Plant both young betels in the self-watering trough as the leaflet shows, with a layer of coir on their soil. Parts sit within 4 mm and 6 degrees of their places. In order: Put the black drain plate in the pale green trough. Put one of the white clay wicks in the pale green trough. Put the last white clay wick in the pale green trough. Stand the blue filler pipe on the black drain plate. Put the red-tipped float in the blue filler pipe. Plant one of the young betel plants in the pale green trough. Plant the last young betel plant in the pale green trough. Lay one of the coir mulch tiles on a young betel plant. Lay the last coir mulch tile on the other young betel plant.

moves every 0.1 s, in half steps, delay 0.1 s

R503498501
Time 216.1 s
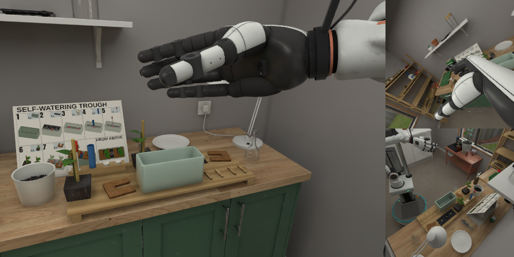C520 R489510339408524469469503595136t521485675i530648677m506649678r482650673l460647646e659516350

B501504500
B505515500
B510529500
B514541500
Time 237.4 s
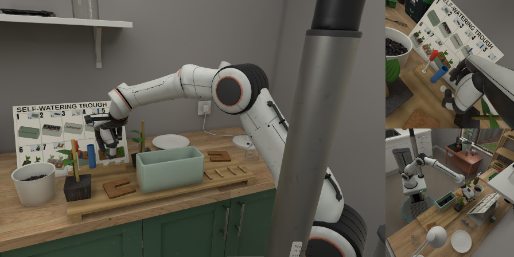C520 R421615475498600502439497579015t524541654i524592657m509562605r486557594l470556585e527527389

R504512499
R503526497
R503536497500502500500
R503532497
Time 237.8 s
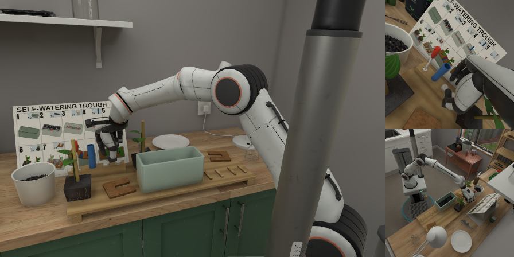C520 R421619475498600502439497579015t524541654i524592657m509562605r486557594l470556585e527528389

R503528497
R504520499
R504508499
hold
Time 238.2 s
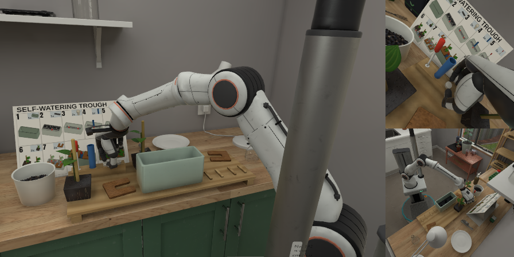C520 R421625475498600502439497579015t524541654i524592657m509562605r486557594l470556585e525529390

hold
hold
R502496499
R500494500t500505500i500497500
Rt500507500i501495500
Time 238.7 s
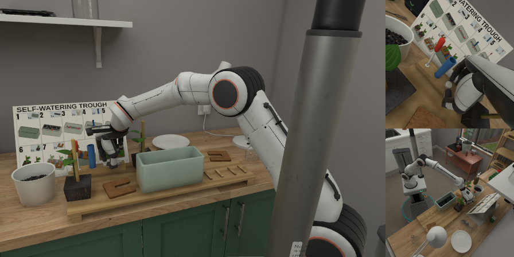C520 R422625475498600503439497579015t524541654i524592657m509562605r486557594l470556585e526529390

R501496497i501495500
Ri501495500
Ri500495500
Rt500501500i500495500
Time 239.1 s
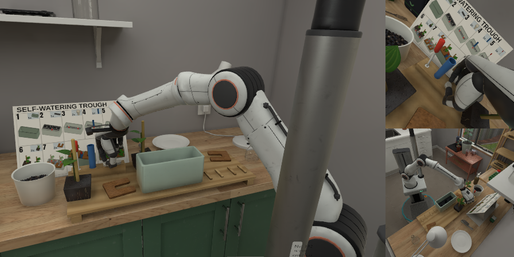C520 R421624475498600503439497579006t524547654i525587657m509562605r486557594l470556585e525529390

Rt500498500i500499499
Rt501501499i501497498m500500498r500500498l500500498
Rm500500496r500500496l501500496
Rt500503498i500495498m500500495r500500496
R503494497t500504499i500495498m500500495r500500496l501501496
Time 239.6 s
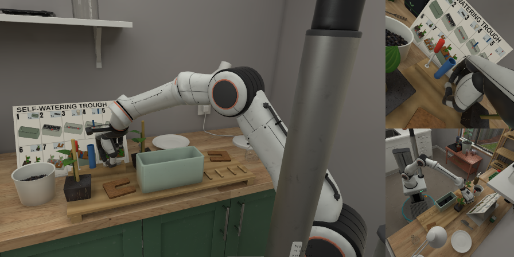C520 R421624475498600503439497579005t525547654i526585657m509562603r486557592l470556583e525529390

R503478497i501494498m500500495r500500496l501501496
R503458497t500505498i501493497m500500496r500500496
R502440499t500506497i501493497m500500496r500501496l500501497
R502430499t500505498i501495498m500500496r500501496l500501497
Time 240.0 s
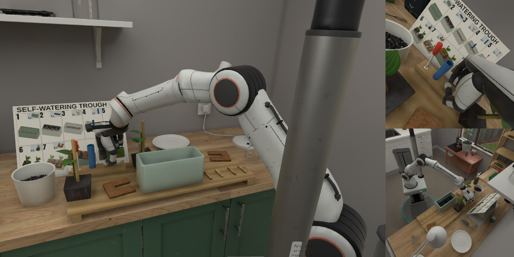C520 R421620475498600503439496579005t524547655i525584657m509562597r486557587l470557578e526528389

R502416499t500503499i500496499m500501496l500501497
R500408500500500500500i501496499m500501498r499502498
R492398495t501504498i501496498
R482402485t501505498i501495498m500501499r499502499l500501499
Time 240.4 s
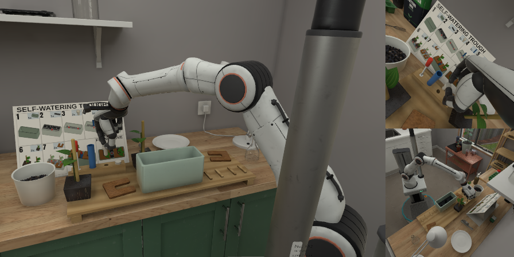C520 R421603475497600503439496579005t524547655i525584657m509563592r486558583l470558575e529525388

R464438477i501496498
R451478476t500505498i501495498r500501499
R459506481i501495497m500500499r500501498l500500499
R476514487t501506497i501494497
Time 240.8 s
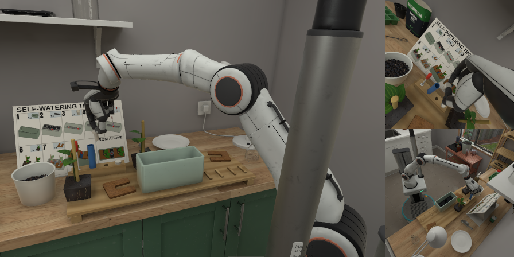C520 R414589471498600503439496579006t525547655i526584657m509564591r486560582l469559574e525528387

R492510495t501507497i501493496m500500498
Rt500505498i500495498r500501499
Rt500504498i500497498m500500501r500501500
R503498497m500500503r500500501l501500501
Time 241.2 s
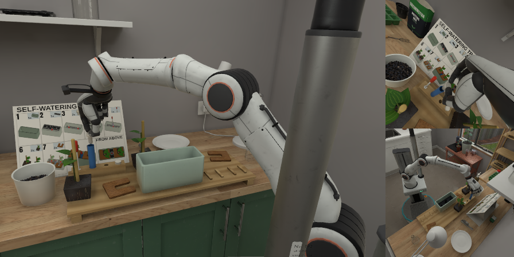C520 R410591470498600503439496579006t525547655i525584657m509564589r486561580l469559573e522530387

Rr500499502l501499502
R500500500497500499500t500503499m500499502r500499502
R498502501494500496500
R500506500
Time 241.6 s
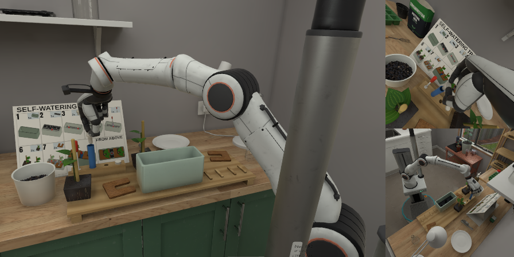C520 R410592470498600502439497579006t525547655i525584657m509563592r486560582l469558574e522531388

R502506499
R504504499
R504504499
R501506497
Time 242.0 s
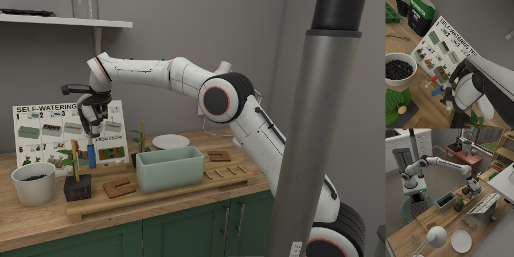C520 R410593470500600500439500579005t524547655i525584657m509562593r486560582l469558575e520532389

R501508497
R503510497
R504508499
R502508499
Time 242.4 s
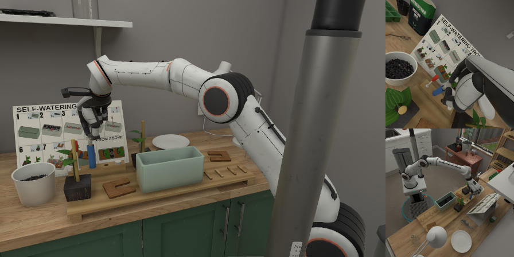C520 R410595470500600500439500579005t524547655i525584657m509562593r486560582l469558575e520532389

R502508499
R503508497
R503508497
R504508499
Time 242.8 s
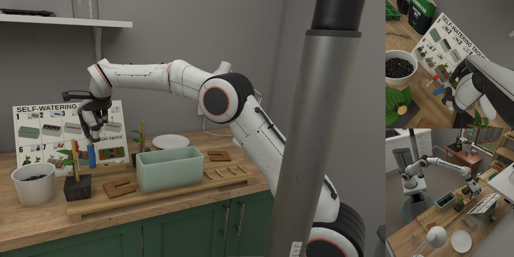C520 R410598470500600500439500579005t524547655i525584657m509562593r486560582l469558575e520532389

R502508499
R502504499
hold
hold
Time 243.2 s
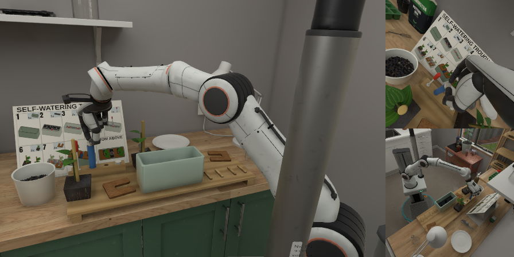C520 R410600470500600500439500579005t524547655i525584657m509562593r486560582l469558575e520533389

hold
Rt500502500i500499502m500500501r500500501l501500501
Rt501495510i498512514m500500503r500499502
Rt496472521i495537522m500500506r500499503l501499502
Rt500452521i497555516m500500509l501499505
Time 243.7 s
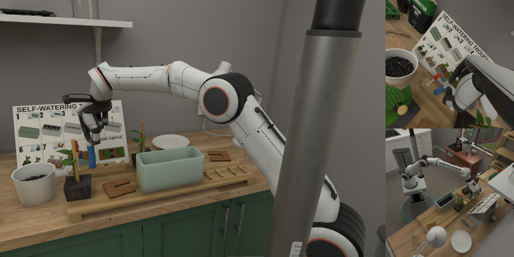C520 R410600470500600500439500579005t525547655i525585659m509562593r486560583l469558575e520533389

Rt497451510i499546504m500500508r500499503l501499505
Rt500469500m500500506r500496506l500500505
Rt499485497i501508497r500497505l500500502
Rt499492498r500499504l500500503
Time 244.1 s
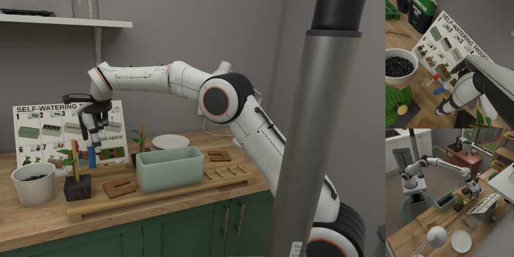C520 R410600470500600500439500579090t522492677i521644678m509562604r486557588l470556581e520533389

Rr500501502
Rr500501502l500499502
Rr500501502
hold
Rl501500500
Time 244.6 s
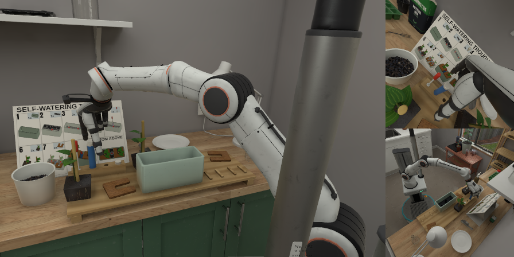C520 R410600470500600500439500579097t521484675i522642678m509562605r486556593l469556584e520533389

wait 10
Rt500504501i499502499
R503494497t500511502i499497500
R503490497t500516501i499492499
R503486497502500499500t500513500i500493499
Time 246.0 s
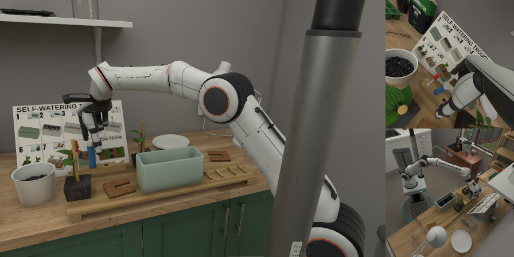C520 R410600470500600500439500579090t521489676i521638679m509562605r486557594l470556584e520532389

R503484497504500499500t500510499
R502482495t500511500i500494499
R502480495504498499500t500513500i500489500
R502476495504498500500t500513500i500489500
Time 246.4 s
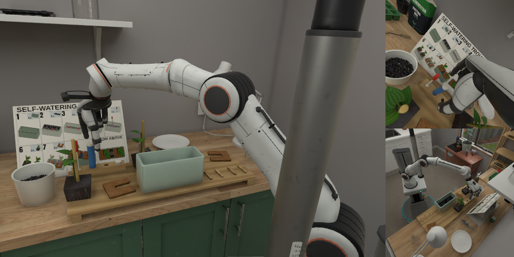C520 R410597470500600502439499579066t521508676i521628678m509562605r486557594l470556584e521532388

R502474495504500500500t500511500i500488500
R502472495506500498500t500510500i500489500
R502472495508500497500t500509500i500488500
R504470492508500497500t500509500i500488500
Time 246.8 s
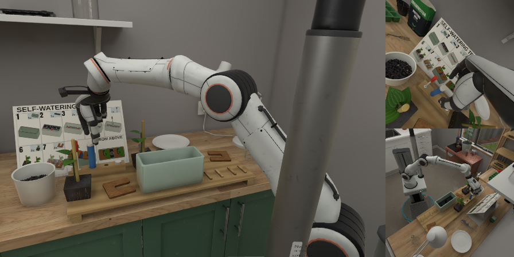C520 R410592469501600505439496579046t521521676i521614678m509562605r486557594l470556584e521531387

R504470492508500497500t500509500i500488500
R503470490509498495500t500509500i500494500
R503472490511498494500t500502500i500494500
R502488493511500496500t500503500
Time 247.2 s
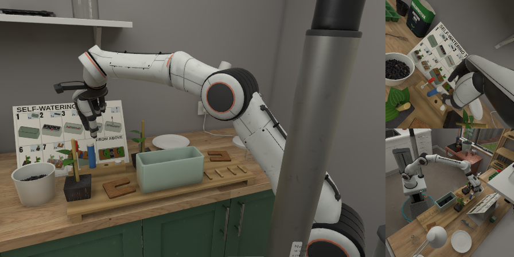C520 R410585468504599513438493578026t521533677i521600678m509562605r486557594l470556584e521529385

R500508496509500497500i500496499
R500524496507498495500t501512498i501488497m500500497r500500497l500500498
R499530498506498498500t501500500i500499500m499500500r499500500l500499500
R499528498t500506499i500494499m500500499r500500498l500500499
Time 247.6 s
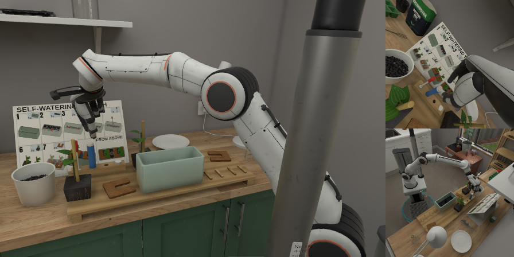C520 R410588468507598519437490577015t522540676i522591677m509562603r486557592l470556583e521529383

R502524499502500499500t499496501i499506501m500500502r500500501l500500501
R502522499r500500501
R500520500502500499500
R502516499
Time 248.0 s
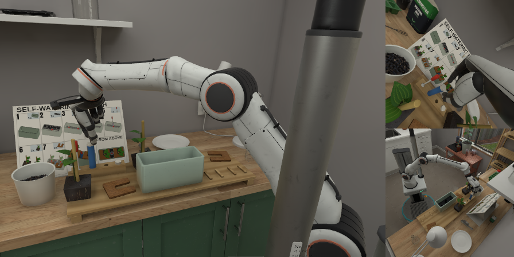C520 R409594468507598520437489577021t521537676i521596678m509562605r486557593l470556584e521529383

R502514499502500499500
R502512499
R501510497503498501500
R501504497
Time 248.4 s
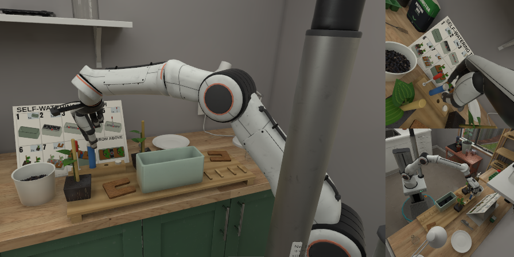C520 R409597468508597521437488577021t521536677i521596678m509562605r486557594l470556584e520530383

R502502499502500499500
R502502499
R501502497
hold
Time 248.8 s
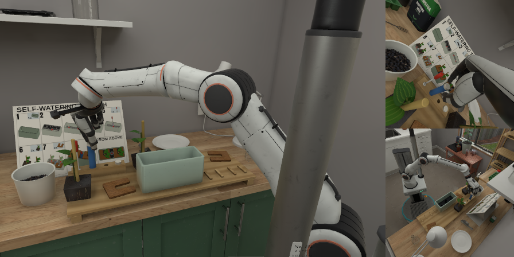C520 R409598468508597522437488576021t521536677i521596678m509562605r486557594l470556584e520530383

R504498499
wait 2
R504498499
Rt500503500i500499500
Rt500506500i500497500
R504496499
Rt500505500i500497500
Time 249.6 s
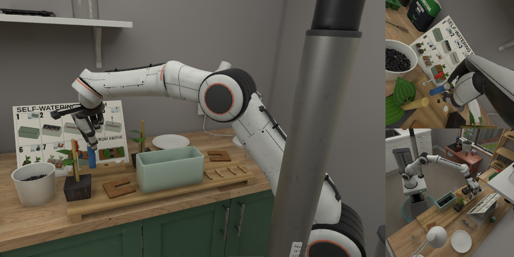C520 R409599468508597522437488576018t521539677i522595678m509562605r486557594l470556584e520529383

Rt500504500i500496500
Rt500504500
Rt500504500i500496500
Rt500504500i500496500
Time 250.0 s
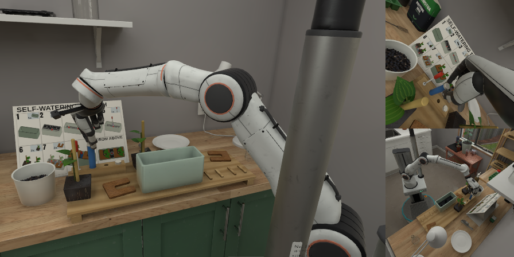C520 R409598469508597522437488576010t521545677i522591678m509562605r486557594l470556584e520529383

Rt500504500i500496500
Rt500501500i500499500
Rt500504498i500496498m500500498r500501498l501500498
Rt501506498i501493498m500499495r500500496l501501496
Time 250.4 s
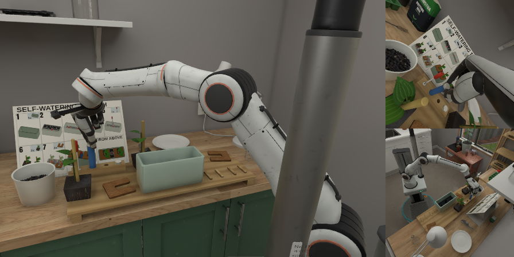C520 R409598469508597522437488576007t521547677i522590678m509562605r486557594l470556584e520529383

Rt501507498r500500496
Rt501508498m500500495r500500496l501501496
R504494499i501494498m500500495r500500496l501501497
R504478499i501493498r500501496l501501497
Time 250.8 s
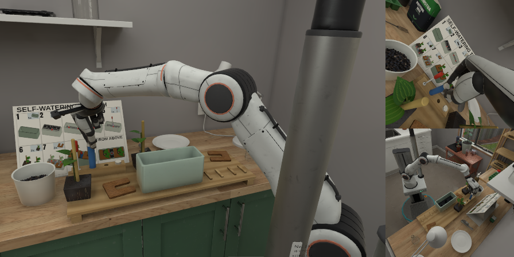C520 R409598468508597522437488576006t522548676i522588678m509562599r486557588l470557579e520529383

R503456497m500500496r500501496l500501497
R507440495500502500500m500500496r500501496l500500497
R518436496500508500500m500500496r499501496l500501497
R549454488497520499500m500500496r499501496l500501497
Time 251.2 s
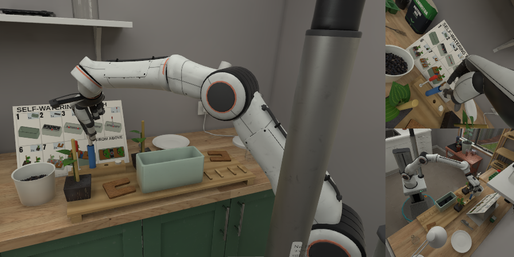C520 R410590468508597522437488577006t522548676i522588678m510562594r486558584l470558576e521528382

R580474481497532499500
R597488481499540498500t500508498m500502498r500502498l500501498
R603494483499544498500
R607504490499544498500
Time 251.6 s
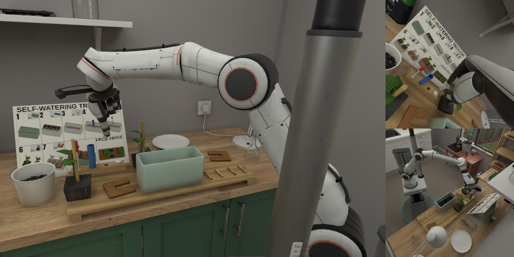C520 R425584465512597519455488589006t522548676i522588678m510562590r486559580l469559573e529521377

R609508496500544496500
R611512500500546496500
R608514503500546496500
R608514505500544496500
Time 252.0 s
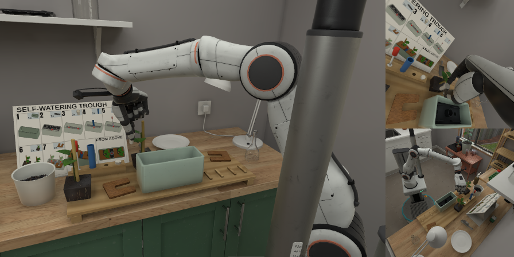C520 R451586464517598513491488599006t521548676i522588678m510564590r486560580l469560572e538515373

R609514507502544495500
R610512509502546495500
R607510512502544495500
R605508514502542495500
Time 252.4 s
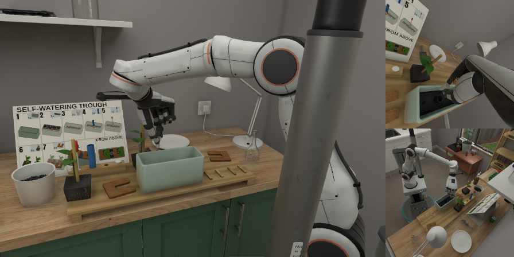C520 R475589465521597508524486596006t521548676i522588678m510564590r486560580l469560572e544512372

R599510515502540493500
R581508513502534493500
R564504511500526496500
R541500506500516496500
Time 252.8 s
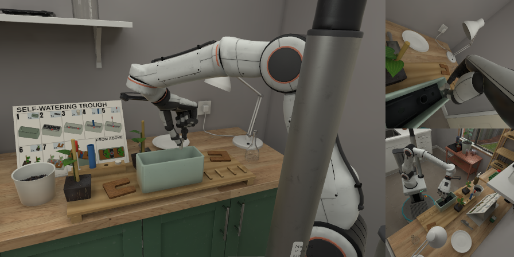C520 R493591468524597504547485587006t521548676i522588678m510564590r486560580l469560572e547511373

R525500504500508496500
R511502502
hold
hold
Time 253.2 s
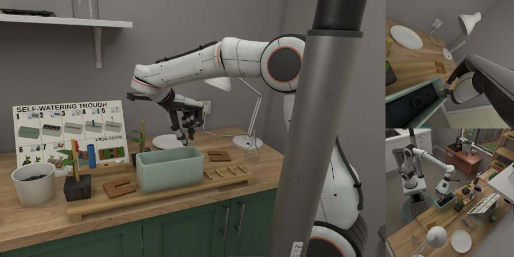C520 R499591469526597502553484583006t521548676i522588678m510564590r486560580l469560572e548511374

hold
R503518497
R503538497500502500500
R503550497
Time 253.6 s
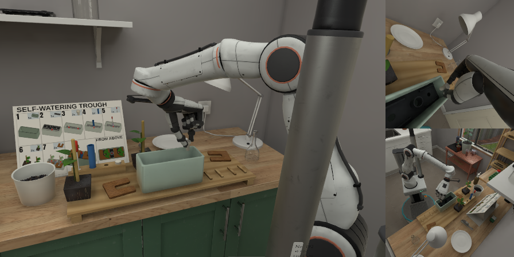C520 R499594469526596502553484583006t521548676i522588678m510564590r486560580l469560572e547511374

R504550499
R504548499
R501542497
R503534497
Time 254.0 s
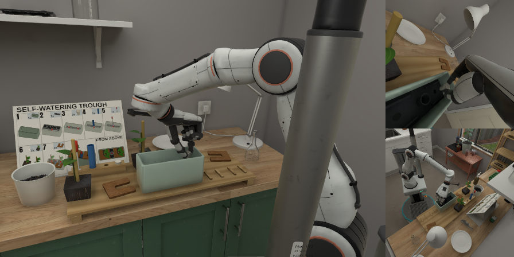C520 R499605469526596502554484583006t521548676i522588678m510564590r486560580l469560572e545513376

R502522499
R502508499
hold
R503498497
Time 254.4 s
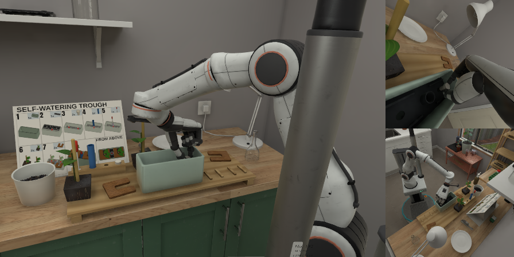C520 R499610469526596502554484583006t521548676i522588678m510564590r486560580l469560572e543514377

hold
R502498499
R500500500
R499502498
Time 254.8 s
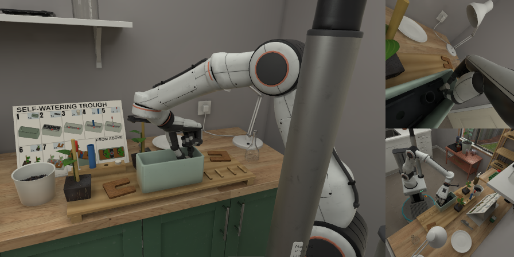C520 R499610469526596502554484583006t521548676i522588678m510564590r486560580l469560572e543514377

R500504496
R501506497
R502506499
R504504499t502508498m499500499r499501499
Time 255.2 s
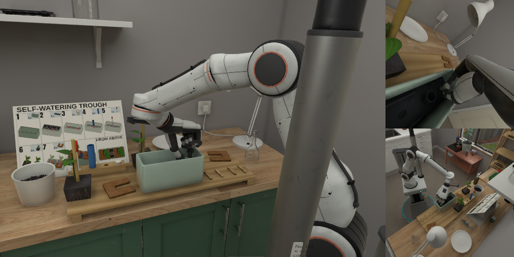C520 R498611468526596502554484583006t521548676i522588678m510564590r486560580l469560572e543514377

R504506499
R502508499
R502508499
R502508499
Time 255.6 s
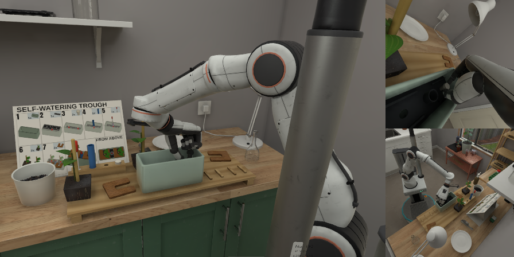C520 R498613468526596502554484583006t522548676i522588678m509564589r485561579l469560572e542514378

R502508499
R504508499
R504508499
R502508499
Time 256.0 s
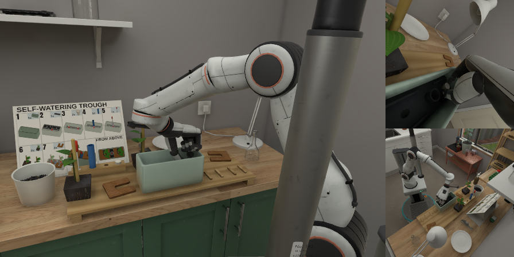C520 R498615468526596502554484583006t522548676i522588678m509564589r485561579l469560572e542515378

R502504499
hold
hold
Rt500504499i500496499
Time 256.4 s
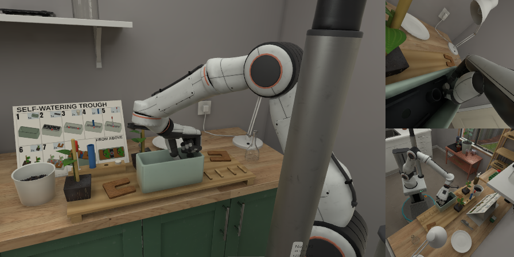C520 R498616469526596502554484583006t522548676i522588678m509564589r485561579l469560572e541515379

Rt499500500i500499500
Rt500499500i500501500
Rt500498500i500502500
Rt500498500i500502500
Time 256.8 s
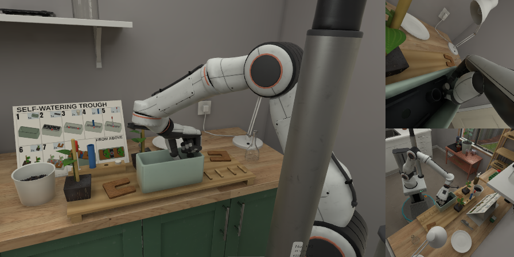C520 R498616469526596502554484583009t522546677i522590678m509564589r485561579l469560572e541515379

hold
Rt500496500m500500503r500499502l500499502
Ri500499500
R502490499t500496500i500499500r500499502l500499502
